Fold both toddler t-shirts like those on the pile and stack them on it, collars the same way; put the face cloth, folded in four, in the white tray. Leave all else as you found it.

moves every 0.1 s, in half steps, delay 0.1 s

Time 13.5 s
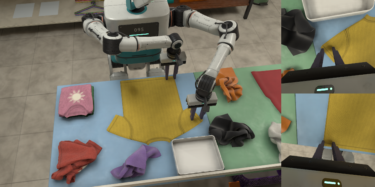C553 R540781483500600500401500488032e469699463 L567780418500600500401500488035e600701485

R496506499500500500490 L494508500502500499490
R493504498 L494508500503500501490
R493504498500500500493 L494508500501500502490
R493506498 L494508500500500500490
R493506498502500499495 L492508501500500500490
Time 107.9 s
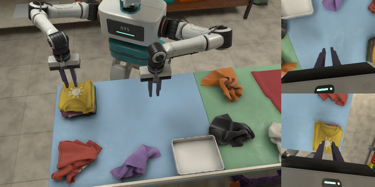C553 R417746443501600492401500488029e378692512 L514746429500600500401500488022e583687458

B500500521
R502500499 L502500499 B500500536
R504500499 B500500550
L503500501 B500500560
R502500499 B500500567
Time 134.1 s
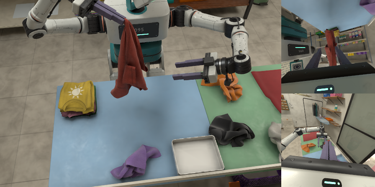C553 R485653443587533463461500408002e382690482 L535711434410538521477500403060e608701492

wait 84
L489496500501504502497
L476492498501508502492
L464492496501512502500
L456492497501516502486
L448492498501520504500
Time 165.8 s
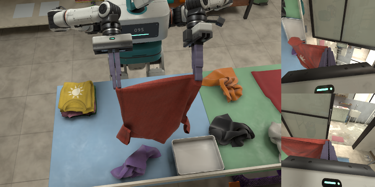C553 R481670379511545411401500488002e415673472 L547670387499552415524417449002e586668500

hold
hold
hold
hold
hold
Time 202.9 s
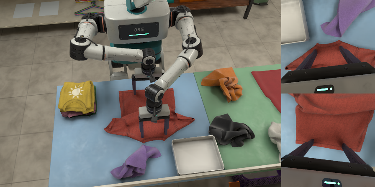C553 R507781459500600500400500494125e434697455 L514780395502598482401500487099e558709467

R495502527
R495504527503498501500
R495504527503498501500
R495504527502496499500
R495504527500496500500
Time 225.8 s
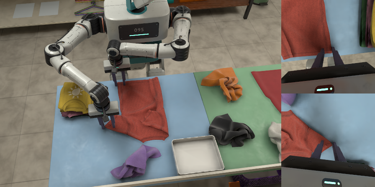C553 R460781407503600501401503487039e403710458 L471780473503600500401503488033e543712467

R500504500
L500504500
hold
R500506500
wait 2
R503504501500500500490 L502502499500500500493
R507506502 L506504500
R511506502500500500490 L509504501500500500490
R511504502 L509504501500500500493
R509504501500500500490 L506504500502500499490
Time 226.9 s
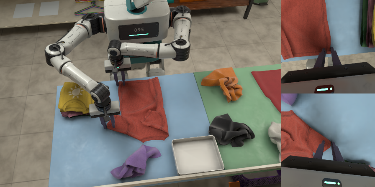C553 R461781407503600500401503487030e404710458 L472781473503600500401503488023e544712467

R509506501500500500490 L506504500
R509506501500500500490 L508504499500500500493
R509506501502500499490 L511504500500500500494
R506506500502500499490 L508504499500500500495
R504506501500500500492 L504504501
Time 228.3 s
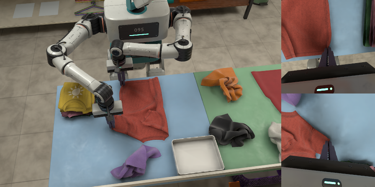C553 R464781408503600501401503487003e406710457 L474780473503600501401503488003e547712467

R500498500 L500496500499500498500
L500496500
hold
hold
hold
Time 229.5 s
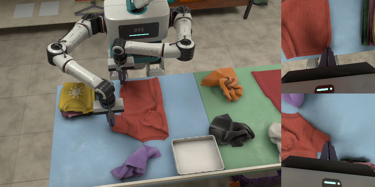C553 R465776408500600498401500488003e407708457 L474778473499600500401499488003e549711467

R513460502495500508500 L504488501498500513500
R515460501495500508500 L507488502498500513500
R518462502494500506500 L509488501500500513500
R525464504493498505500 L509490501500500511500
R529464504493498505500 L509490501500500511500
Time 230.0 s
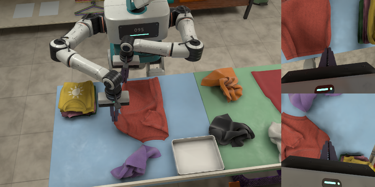C553 R469765408494600493401493488003e412702457 L476775473487599498402487488003e559712467

R534468505494500506500 L511490500498500511500
R536470504496500506500 L513490502498500511500
R537476503495500504500 L513492502500500511500
R537480503493500505500 L513494502500500511500
R540482505493498505500 L513494502500500511500
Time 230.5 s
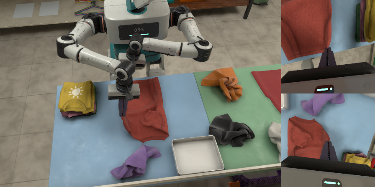C553 R478757409489599487401488488003e420697457 L479772474477597497404476488003e569714468

R543484506495498504500 L514494503499500509500
R544488505495500504500 L516496503499500509500
R544492505493500505500 L515496501500500511500
R544496505493498505500e544484505 L515498501500500511500
R544500505493498505500e544490505 L516500503500500511500
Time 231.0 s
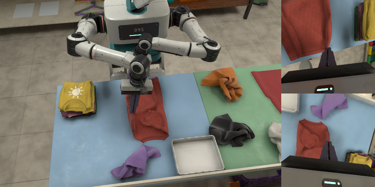C553 R491754411485597481402482488003e434693457 L484771474466594496407466488003e581717471

R544504505493498505500 L516502503498500511500
R544508505495498504500 L516502503498500511500
R544510505495500504500 L514502503500500511500
R543512506493500505500 L513502502499500509500
R543516506493498505500 L515504501500500511500
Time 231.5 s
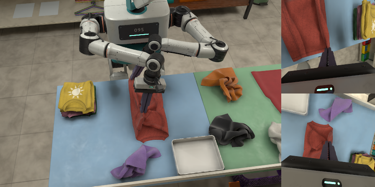C553 R504756412480595475403477488003e447693458 L488772475457590494411457489003e591722475

R540518505493498505500 L515506501500500511500
R538524505493498505500 L513508502498500511500
R536528504493498505500 L511508502498500511500
R531532504493498505500 L511510502498500511500
R527534503493498505500 L509510501498500511500
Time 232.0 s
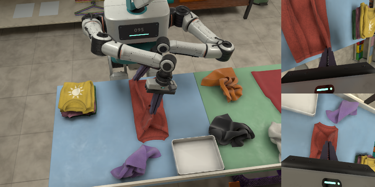C553 R513762414477592470405472488003e457696459 L491773475448585493415448489003e600727481

R522536503493498505500 L507510502500500513500
R518538502493498505500 L506512500500500513500
R513540502493498505500 L506512500498500511500
R511536500495498504500 L504510501497500510500
R507530502497498503500 L502508499499500509500
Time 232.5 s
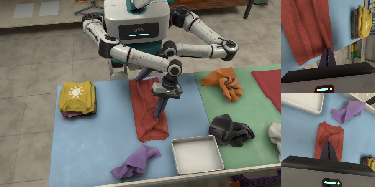C553 R518772414473589464406467489003e464701461 L493776475439579492422439490003e608733489

R504520499496500501500 L500506500
R502510499 L500504500501500502500
hold
hold
hold
R501500502501500497506 L500498500499500498510
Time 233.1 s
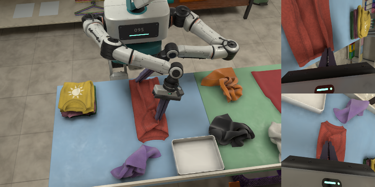C553 R519776414472588462407466489003e466704461 L494777475437577492424436490003e610735491

R503498501502500493515 L503496501501500497515
R502496499501500491500 L503496501501500496500
R502496499501500491500 L502496499501500496500
R503498501
hold
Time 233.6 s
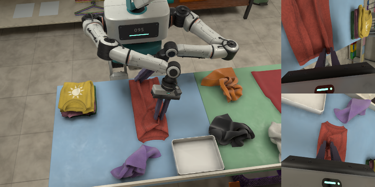C553 R519775414478590463405472489018e463703459 L494777475439579493422439490018e609734490

hold
hold
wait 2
R509500501501500496500 L504500501499500498500
R518500502501500491500 L509498501501500496500
R525500504502500487500 L515496501501500491500
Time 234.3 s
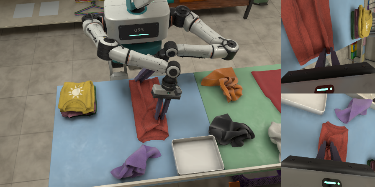C553 R521775415480591463404474488018e463703459 L495776475440580492421439490018e609734490

R529498504502500482500 L520496501502500489500
R530498506503500480500 L522494503502500487500
R527498505503500480500 L524492502502500487500
R517496505502500482500 L524492502502500487500
R508494504503500484500 L526492501502500487500
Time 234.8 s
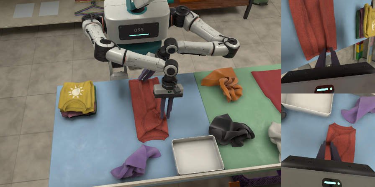C553 R528774416495594465401491488018e459703458 L500775476449586494415449489018e609729489

R501492502502500489500 L527492503503500484500
R499490503504500492500 L528490501503500484500e498472494
R499484504502498495500 L528486501502500487500e497470497
R499480504502500495500 L528486501502500487500
R498478505504500492500 L528484501501500485500
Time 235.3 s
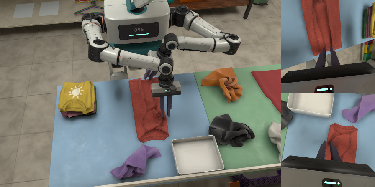C553 R528771417504594467401500488018e453702456 L508772476461592495409460488018e608722488

R496478506504500492500 L530484500501500485500
R495476504502500495500 L527482499502500487500
R497478503503500497500 L523484500502500489500
R497480503501500497500 L517488500503500490500
R496486501501500497500 L513490500502500493500
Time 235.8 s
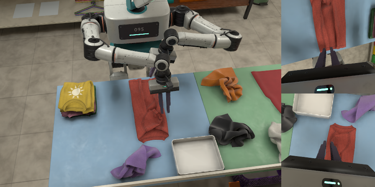C553 R527765418509595470401506488018e448699456 L515767476473596497405473488018e607716487

R498494501 L506494500
hold
R500500500
hold
R498500501
R493500505501504497500 L502500499500496500500
R485500512502510495500 L503500501503490501500
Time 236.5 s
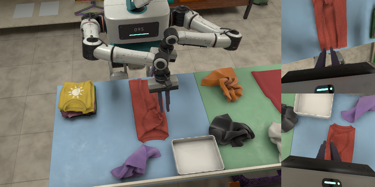C553 R527764418510595471401506488018e447698456 L516766476474597497404474488018e607715487

R475500518506516494500 L503500501504482501500
R470500524507520491503 L504500501504478501503
R465500528509522490500 L505500502506474500500
R462500531511524490505 L505500502507470502505
R460502531513526489500 L505502502507470502500
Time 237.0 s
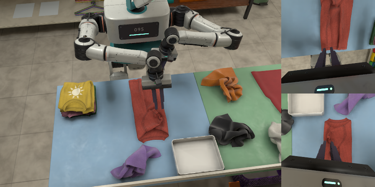C553 R520764424512596474401514504018e438698455 L517766477475597496408475470018e608715488

R461502533513526489500 L505502502507470502500
R463502533511526490500 L505500502507470502500e505490509
R465502532511526490503e452496509 L503500501507470502503
R467502533511526490500 L503500501507470502500
R470502534511526490500 L503500503507470502500
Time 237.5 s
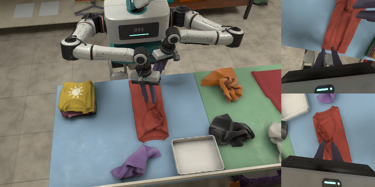C553 R510764432517596480407523530026e424698456 L518766477474596495421476444026e609714490

R472502534510526488500 L503500503506470500500
R473502536510526488504 L503502501506470500504
R473502536513526489500 L501502502507470502500
R477502536513526489500 L501502502507470502500
R478504538512526491500 L501500502507472502500
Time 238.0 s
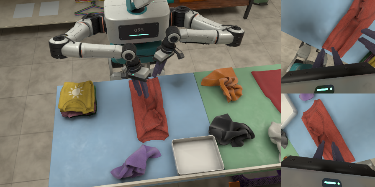C553 R502765442524596484421528554030e411699459 L519767478475597494441480422030e610713491

R478504538511526496500 L499500503505472502500
R480504537512528498500 L499502503505474502500
R480504537514528497503 L498504501505474502503
R480504539514528497500 L498504501505474502500e501492502
R480506539512528498505 L497504503507474502505
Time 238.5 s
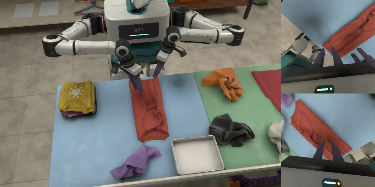C553 R495766453526596489442524578030e402699462 L519767478475596492467484407030e610711491

R483508540512528498500 L499504503507474502500
R483508540514528497500 L498506501505474502500
R485510540514528497500e485494512 L496506501505474502500
R485512540512528498500 L497508503505474502500
R487512539512528498500 L499510503505474502500
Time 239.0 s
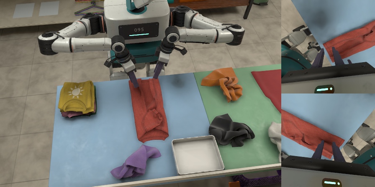C553 R491768463526596493464516592035e399698464 L518769479475596492489489401035e610711491

R491514539512526498503 L500512500505474502503
R494520536510522498500 L500516500504478501500
R495524532508518497500 L500520500503482501500
R496526523506512498500 L500524500503488501500
R497526516504508499500 L500526500503494501500
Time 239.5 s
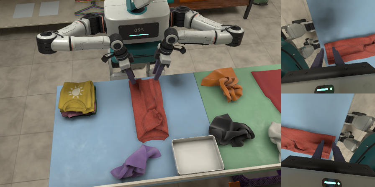C553 R488772474527596496486508599038e397698465 L518773479475596490511493401038e609712490

R499518509 L500518500e500502500
hold
hold
hold
hold
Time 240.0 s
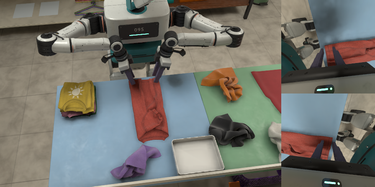C553 R488776476527596496490506599038e397700464 L518776479475596491514494401038e610713490

hold
R500506500 L500506500
R500512500 L500512500
R501516502 L500516500
R501514502 L500514500
L500508500
R500502500
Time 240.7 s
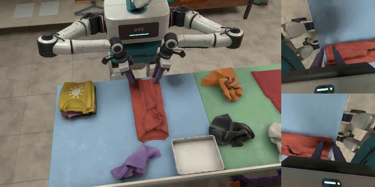C553 R488779476527596497490506599038e397701463 L518779479475596491514494401038e610715490

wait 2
L500502500
R500502500
L498502501
R500502500
R500502500 L500504500
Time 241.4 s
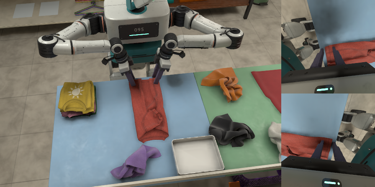C553 R488780476527596496490507599038e397702463 L518780479475596490514494401038e610715490

hold
R502502499
R502504499
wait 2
R500502500501500502494 L499504498500500500494
R501502497 L501504496
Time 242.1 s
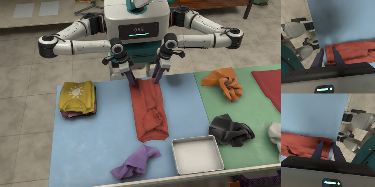C553 R488780476527596496490507599038e398702463 L518780479475596490514493401038e610715490

R502502493500500500488 L500502494500500500488
R499502492 L501502491
R500502494502500499492 L502504493502500499492
R500504494 L502504493
R500504494500500500494 L501504496502500499494
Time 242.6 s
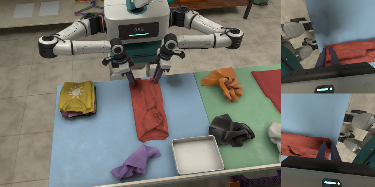C553 R488780474527596496490507599018e398702463 L518780477475596490514493401018e610716490

R502504493 L500504494
R502504493500500500494 L500506494500500500493
R501504491500500500494 L502504493500500500493
R500504494 L502504493
R500504494 L502506493
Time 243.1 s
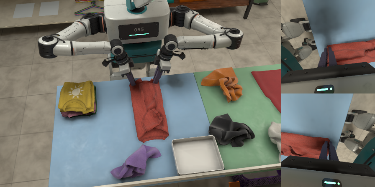C553 R489780473527596496490507599007e398702463 L518779476475596490514493401006e609716490

hold
hold
hold
R499494496503500501500 L501494497503500501500
R499482496505500502500 L501482497
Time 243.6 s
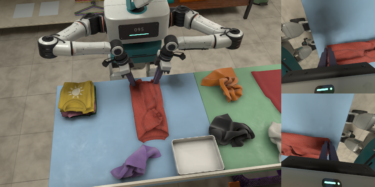C553 R489780472527596496489507599007e398702463 L518779475475596490514494401006e609716490

R501464496504498501500 L501466497504502501490
R499450498506498500500 L501452497506502500500
R499444496509498501500 L501444497509502501500
R500440494510498503500 L501440496509502501500
R502436493509498501500 L502438493507502502500
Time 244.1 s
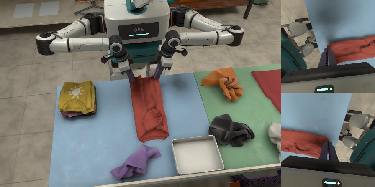C553 R488768471526597503488500599006e396699465 L519768474474597496513500401005e609712490

R502436493507498502500 L504436492507502502500
R500438489507498502500 L503436490508502499500
R502440487507498502500e508478505 L502438487508502499500
R501440485507498502490e510478505 L501440485507502502500e486472497
R502440482509498501500e515482501 L503442484507502502500
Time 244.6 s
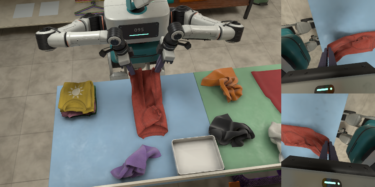C553 R489748468524596511486492599006e398693466 L519748471473596504510507401005e606704490

R503446480509498501500 L502446482509502501500
R503454480507498502500 L501454480509502501500
R503464484504498501500 L502464482
R502474487504500501500 L502474489502500499500
L500486494502500499500
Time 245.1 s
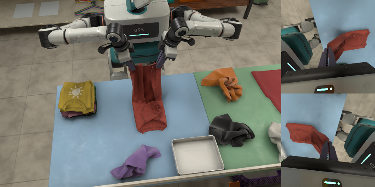C553 R490737463524596517485487598005e402690466 L520737467473596510509513401005e603700488

R501498497500500500500
R500500500
hold
hold
R500484500 L500484500
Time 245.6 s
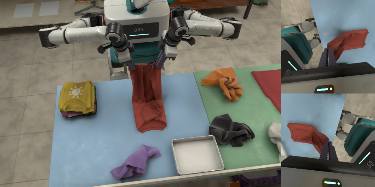C553 R490736463524596517485486598005e402690466 L520736466473596511509514401005e602699487

R500468500 L500466500
R500456500 L501456502
R500454500 L500454500
R502466499 L499468498502500499500
R501488496503498501500 L501488496504502501500
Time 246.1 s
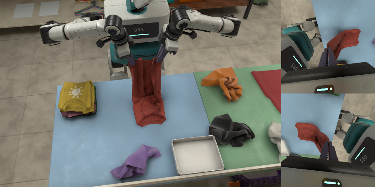C553 R490727462524596517485486598005e404687467 L520726466473596511509514401005e600695487

R501518485507498502500 L503518484507502502500
R502542471509498501500 L503542473507502502500
R504552464509498501500e508526482 L504552464509502501500
R505548460509498501500e513524483 L505548460509502501500
R506540457507498502500e517522483 L506540457506502500500
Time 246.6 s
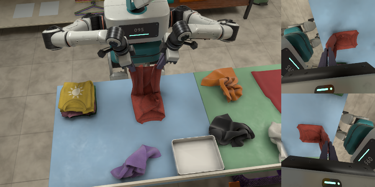C553 R490735455522594525483478596005e407692462 L521735459472594519507522403005e598701483

R505536456506498500500 L507534455506502500500
R506532453506498500500 L506532453507502502500
R506530451507498502500 L506530451507502502500
R506532453507498502500 L506532453506502500500
R504536458507498502500 L504536458506502500500
